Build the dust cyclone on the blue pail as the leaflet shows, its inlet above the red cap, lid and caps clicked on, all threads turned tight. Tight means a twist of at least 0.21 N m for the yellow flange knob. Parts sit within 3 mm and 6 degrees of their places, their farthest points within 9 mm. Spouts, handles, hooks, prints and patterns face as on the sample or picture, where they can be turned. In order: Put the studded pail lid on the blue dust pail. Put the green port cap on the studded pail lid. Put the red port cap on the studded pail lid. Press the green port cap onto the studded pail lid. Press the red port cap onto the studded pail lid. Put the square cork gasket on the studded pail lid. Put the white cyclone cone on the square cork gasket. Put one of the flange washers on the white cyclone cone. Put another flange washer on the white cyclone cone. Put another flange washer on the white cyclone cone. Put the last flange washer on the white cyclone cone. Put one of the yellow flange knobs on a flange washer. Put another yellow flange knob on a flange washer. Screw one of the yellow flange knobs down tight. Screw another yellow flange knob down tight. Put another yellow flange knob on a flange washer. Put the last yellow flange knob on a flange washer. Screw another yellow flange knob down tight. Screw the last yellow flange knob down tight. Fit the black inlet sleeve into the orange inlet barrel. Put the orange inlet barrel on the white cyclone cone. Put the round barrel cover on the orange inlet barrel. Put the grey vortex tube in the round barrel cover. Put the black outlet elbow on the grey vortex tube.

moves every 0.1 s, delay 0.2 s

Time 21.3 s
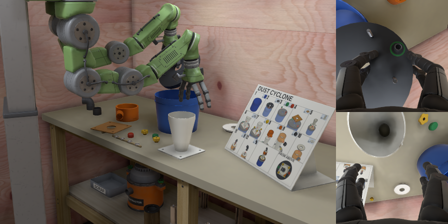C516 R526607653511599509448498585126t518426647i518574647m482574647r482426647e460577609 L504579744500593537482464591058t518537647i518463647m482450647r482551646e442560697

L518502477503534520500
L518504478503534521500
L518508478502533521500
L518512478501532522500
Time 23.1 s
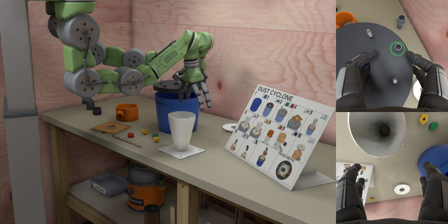C516 R526607653511599509448498585126t518426647i518574647m482574647r482426647e460577609 L526600722483581557595497532058t518537647i518463647m482450647r482551646e461568682

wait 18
L499503500500500501500i500499501
L499509501501500501500
L498512501501500501500
L498511500501500502500
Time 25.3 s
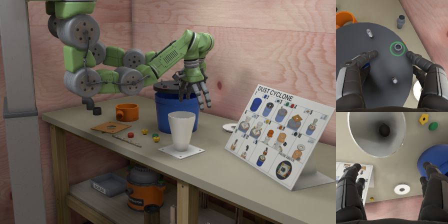C516 R526607653511599509448498585126t518426647i518574647m482574647r482426647e460577609 L526602722483580557595497533058t518537647i518463647m482450647r482551646e461569682

L498507499i500500499
L499503499
L498502499
L498502499
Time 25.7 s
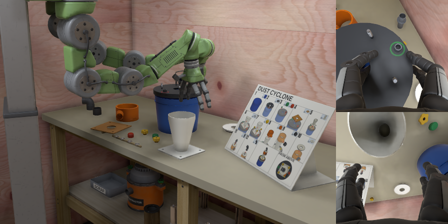C516 R526607653511599509448498585126t518426647i518574647m482574647r482426647e460577609 L526606723482579558594498533058t518537647i518463647m482450647r482551646e461570681

L498503499
L498504500
L498505500
L498505499
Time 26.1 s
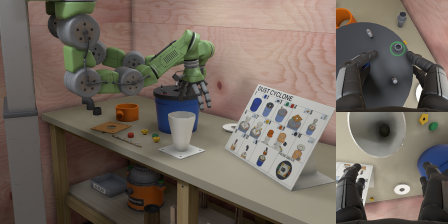C516 R526607653511599509448498585126t518426647i518574647m482574647r482426647e460577609 L526608723482579558595498533058t518537647i518463646m482450647r482551646e461571681

L498503499
hold
hold
hold
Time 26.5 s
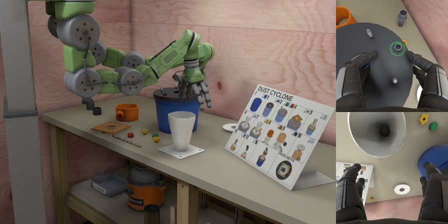C516 R526607653511599509448498585126t518426647i518574647m482574647r482426647e460577609 L526610723482579558595498533058t518537647i518463646m482451647r482551646e460572681

hold
L498500500
hold
hold
Li500501501
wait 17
Li500501500
hold
hold
Lt500507500i500493500m500544491r500454491
Lt500513500i500485499m500539493r500459493
Lt500517500i500476499m500534496r500464496
Lt500518500i500470498m500528500r500470500
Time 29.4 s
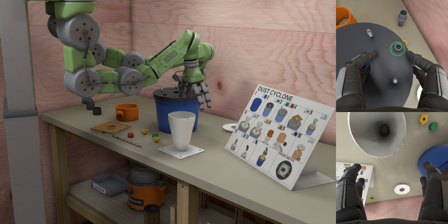C516 R526607653511599509448498585126t518426647i518574647m482574647r482426647e460577609 L526610723481579558595498533059t518538647i518463647m482451647r482551646e461572681

Lt500514500i500473497m500525501r500473501
L498500500i500487498m500523501r500474501
Lt500503500i500502501m500520501r500476501
Li500509502m500518501r500478501
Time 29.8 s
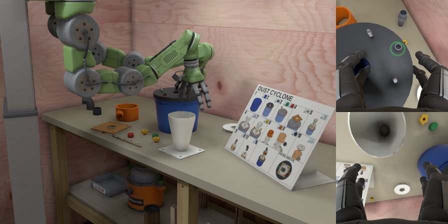C516 R526607653511599509448498585126t518426647i518574647m482574647r482426647e460577609 L526610722482579558595498532115t518561647i518430645m482450648r482552648e461572681

Lm500516501r500480501
Lm500514501r500482501
Lm500512501r500484501
Lm500509501r500486501
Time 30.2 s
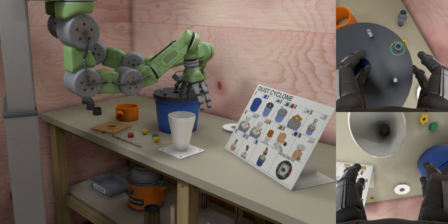C516 R526607653511599509448498585126t518426647i518574647m482574647r482426647e460577609 L526610722482579558595498532110t518562647i518436646m482449649r482552649e461572682

Lm500507501r500488501
Lm500505501r500490501
Lm500503500r500492500
Lm500502500r500494500
Lm500500499r500496500
Lm500498499r500498500
Lm500496499r500499500
Lm500495500r500501500
Lm500493499r500503499
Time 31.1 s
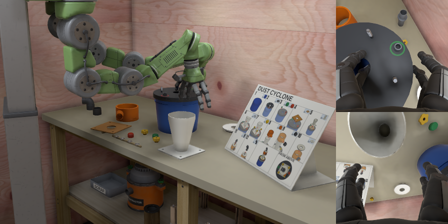C516 R526607653511599509448498585126t518426647i518574647m482574647r482426647e460577609 L526610723481579558595498533109t518562647i518437646m482447648r482553648e461572682

Lm500494499r500504500
Lm500495499r500505499
Lr500506499
Li500501501
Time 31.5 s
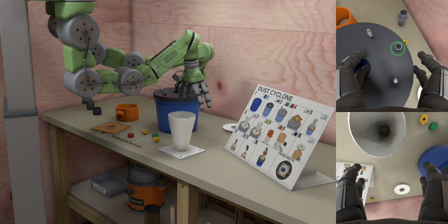C516 R526607653511599509448498585126t518426647i518574647m482574647r482426647e460577609 L525610723481579558595499533108t518562647i518438646m482441647r482555648e461572682

hold
hold
Lr500501500
hold
L498499500i500501500
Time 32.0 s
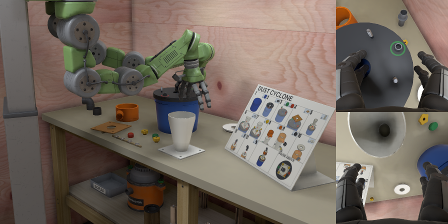C516 R526607653511599509448498585126t518426647i518574647m482574647r482426647e460577609 L525610723481579558595499533108t518562647i518438647m482438647r482562647e461571682

L498494500
R499499500 L499487500
R499495501 L499480500i500499500
R499491502t500503500i500498500m500498500r500502500 L498476499
R499487506t500505500i500495500m500495500r500505500e503486504 L497479499500499499500e503494500
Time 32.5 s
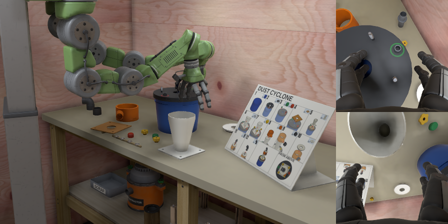C516 R526607653511599509448498585126t518426647i518574647m482574647r482426647e460576609 L525605723481579558595499533108t518562647i518439647m482438647r482562647e461570682

R500486512500499500500e502490503 L496484500499498498500e501495502
R501484518500498500500t500504500i500496500m500496500r500504500 L491489502498496494500
R502484523499498500500t500503500i500496500m500496500r500504500 L485494503496492489500t500497500i500502500m500502500r500498500
R502486529499497499500t500503500i500496500m500496500r500504500 L478495505492486484500t500495500i500504500m500504500r500496500
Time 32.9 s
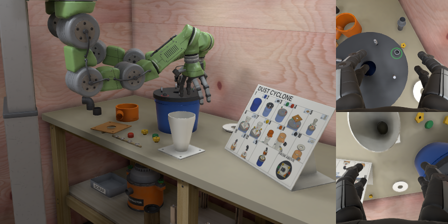C516 R526602657511599509447498585122t518431647i518569647m482569647r482431647e461572611 L525598723482580557594496534109t518562647i518438647m482438647r482562647e461568682

R502489534500497499500t500503500i500496500m500496500r500504500 L473494506489480480500r500496500
R502491536500497499500t500503500i500496500m500496500r500504500 L471494506487475478500t500497500i500504500m500504500r500496500
R502492536500497499500t500503500i500496500m500496500r500504500 L472495505485473479500t500498500i500504500m500504500r500496500
R503494535501497499500t500503500i500496500m500496500r500504500 L474496505483472481500t500498500i500504500m500504500r500496500
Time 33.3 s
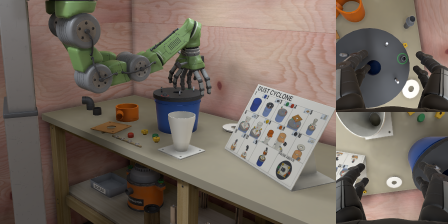C516 R528596672510599508443499582111t518436647i518563647m482563647r482437647e467564621 L514597725495591540576477561100t518558647i518442647m482442647r482558647e448572687

R504496535501497499500t500503500i500496500m500496500r500504500 L476498505482471484500t500498500i500504500m500504500r500495500
R504499535500497499500t500503500i500496500m500496500r500504500 L476501506482469487500t500497500i500504500m500504500r500495500
R503502534500497499500t500503500i500496500m500496500r500504500 L477504507482469489500t500497500i500504500m500504500r500495500
R503507530501497499500t500503500i500496500m500496500r500504500 L479509507484473492500t500497500i500504500m500505500r500495500
